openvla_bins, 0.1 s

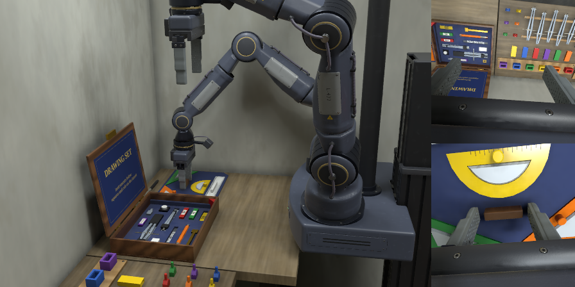R -102 129 1691, 2 95 33, -22 32 -92, 64. L -55 -150 1045, 3 94 33, -22 33 -92, 110. Base. Camera 695, -3 -94 -33

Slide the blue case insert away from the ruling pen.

128 128 128 128 128 128 91 128 128 128 128 128 128 255 128 128 128
